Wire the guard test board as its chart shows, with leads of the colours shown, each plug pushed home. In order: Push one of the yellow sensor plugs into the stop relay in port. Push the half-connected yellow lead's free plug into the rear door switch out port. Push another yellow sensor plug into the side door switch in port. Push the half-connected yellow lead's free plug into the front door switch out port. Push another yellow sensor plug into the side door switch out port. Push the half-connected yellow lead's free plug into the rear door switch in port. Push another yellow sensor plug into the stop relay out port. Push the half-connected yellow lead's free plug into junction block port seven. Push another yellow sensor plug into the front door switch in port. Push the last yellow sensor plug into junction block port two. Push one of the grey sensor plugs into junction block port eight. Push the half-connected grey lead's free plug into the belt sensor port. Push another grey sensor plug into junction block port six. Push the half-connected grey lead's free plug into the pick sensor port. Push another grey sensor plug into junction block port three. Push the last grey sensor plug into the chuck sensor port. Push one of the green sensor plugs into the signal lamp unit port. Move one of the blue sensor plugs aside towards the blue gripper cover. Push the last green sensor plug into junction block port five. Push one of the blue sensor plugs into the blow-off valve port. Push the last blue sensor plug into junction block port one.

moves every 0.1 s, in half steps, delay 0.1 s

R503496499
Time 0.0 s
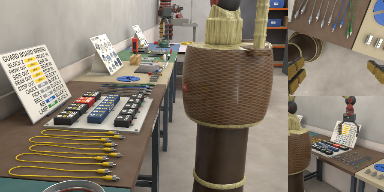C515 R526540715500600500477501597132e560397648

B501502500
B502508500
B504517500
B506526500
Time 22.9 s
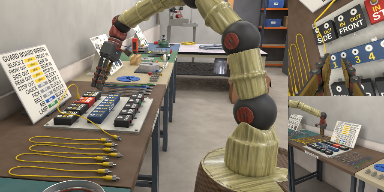C515 R449577573470589467538543581024e541483524

R535514423479502463500
R534516425479502463500
R532518424480504462500
R535520423480504462500
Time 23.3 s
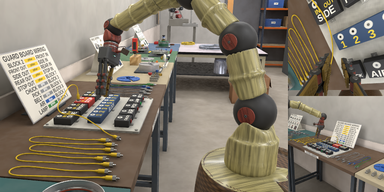C515 R456581558491589455551543574024e537484522

R535520423483502461500
R532524424485502460500
R525536429485502460500
R518548434487502461500
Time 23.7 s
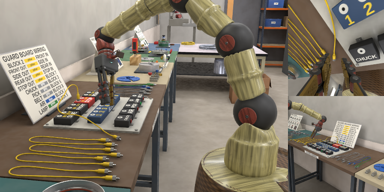C515 R462585543513583445564535568024e531487521

R508558452490502472500
R498554470494500485500
R499532486498500495500
hold
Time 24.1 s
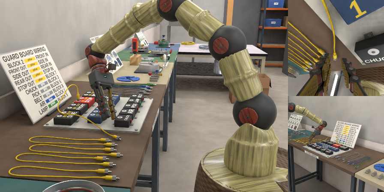C515 R463597535527576440570527566024e522494522

hold
hold
hold
hold
hold
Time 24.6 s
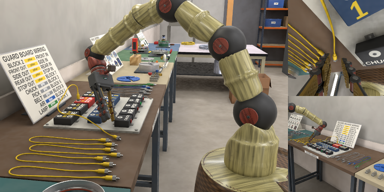C515 R463597534527576441570527566024e521495522

R503496499
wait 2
R508500489
R516504479
R526506464
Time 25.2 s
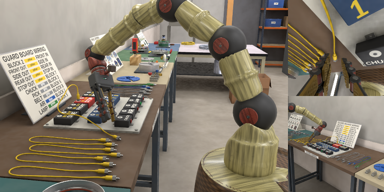C515 R464598533527576441570527566024e522494522

R533510457
R532518454
R525524459497498501500
R514526471
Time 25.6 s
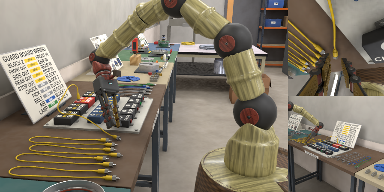C515 R470601525526576441570527566024e525491518

R504524484
R500520491
R499516493
R500512496
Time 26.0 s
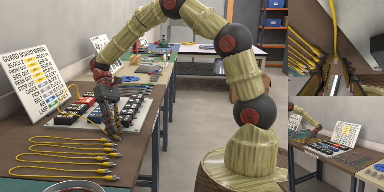C515 R470607522527575440569528566024e524492518

R502510496
hold
R501502498500500500476
hold
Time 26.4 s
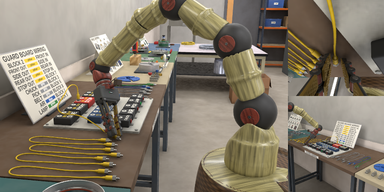C515 R470608522527575440569528566024e523493518

hold
hold
hold
hold
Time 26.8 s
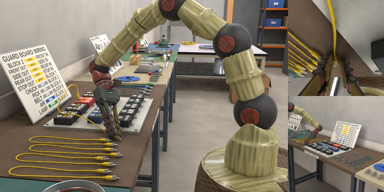C515 R470608522527575440569528566014e522493518

hold
R503500499502500501500
hold
hold
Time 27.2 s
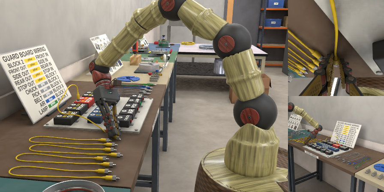C515 R470608521527575440569528567012e523493518

R502474505501500503500
R499446513503500506500
R495412525506500517500
R496396532509498525500
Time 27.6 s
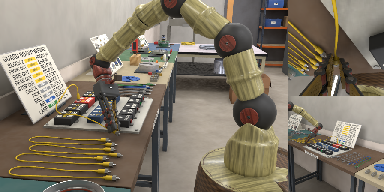C515 R469602523525577441568529567012e525491517

R490392547509498530500
R485400560509498533500
R478416577509496533500
R473426586512496532500
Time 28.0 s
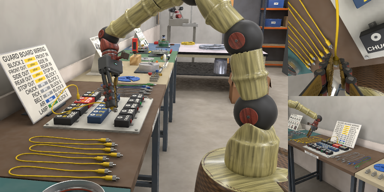C515 R466582534507584447560539570012e537481513

R471438594514496533500
R471446598516496534500
R471458603517496532500
R467468605518498533500
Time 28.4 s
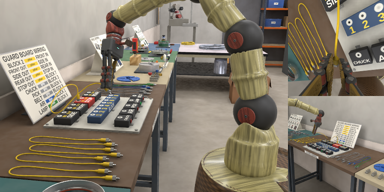C515 R460570554489588454548545576012e542479516

R465478609519498531500
R465482609519496531500
R467488610521496532500
R464492611521498532500
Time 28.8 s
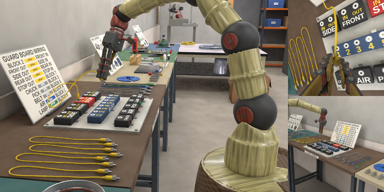C515 R452566577471589465536544582012e542482524

R464494611524498531500
R464494611525498530500
R464496611525498530500
R464496611525498530500
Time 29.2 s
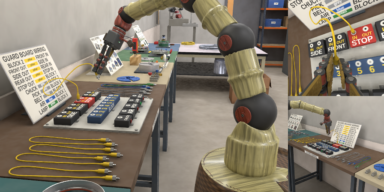C515 R445565600454586477525537589012e541487532

R464496611528498529500
R464498611528500529500
R464504611528500527500
R464512608528500527500
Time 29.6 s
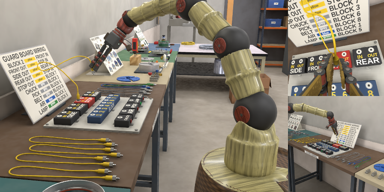C515 R437565623438578491517525595012e539494542

R465530602528500527500
R470548593528502524500
R477574572527502522500
R485588549525502521500
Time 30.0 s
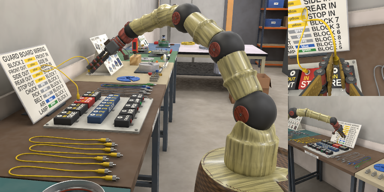C515 R430573644426567504513509599012e537505552

R494590524517504514500
R501570507510504508500
R502538496
R503514495500500500500
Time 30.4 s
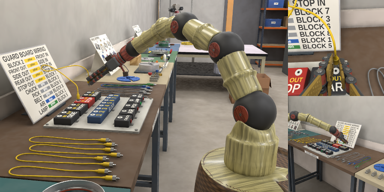C515 R428589649421560512514500599012e536513555

hold
hold
hold
hold
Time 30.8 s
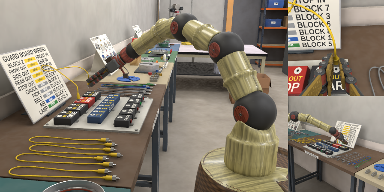C515 R428590649421560511514500599012e536514556

hold
R502494496
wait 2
R504496497
hold
R504502497502500501500
R501514498
R501520498502498501500
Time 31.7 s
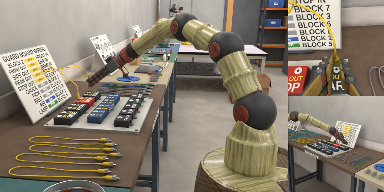C515 R428590648421560511514500599012e536514555

R503518499
R505510498502500501500
R504506497
R502506496
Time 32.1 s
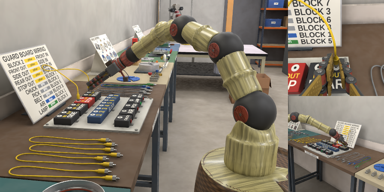C515 R428595648421560511513499599012e536516556

R504508497
R504508497
hold
hold
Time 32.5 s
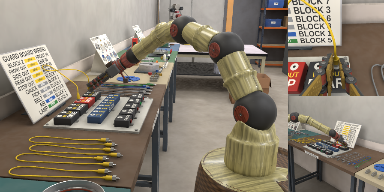C515 R428596648420559512514498599012e536517556

hold
R504512497
R504518497
R504524497
R504528497
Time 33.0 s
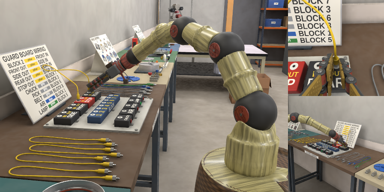C515 R429597648420559512514498599012e535517557

R504528497
R504524497
R504510497
R504502497
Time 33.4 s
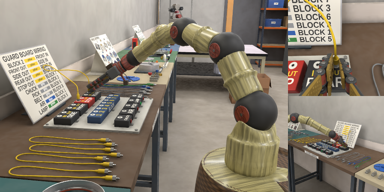C515 R429598648420558512513498599012e535518557

R502496496
R502492496
hold
hold
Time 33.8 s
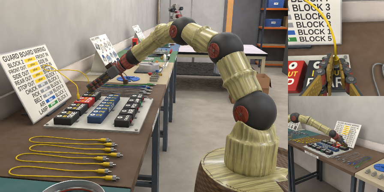C515 R428598648421560512514499599012e535518557

hold
hold
R504492497500500500511
hold
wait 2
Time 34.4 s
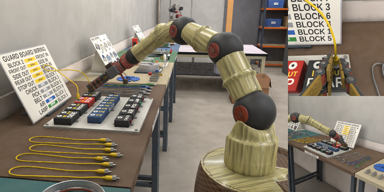C515 R428598648421560512514499599012e535517556

hold
hold
hold
hold
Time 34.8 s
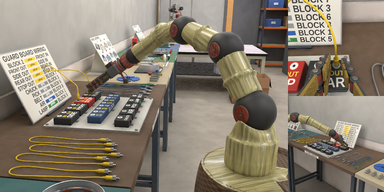C515 R429597648421560512514499599023e535517556

R508492498
R516482495
R528468495
R536456492
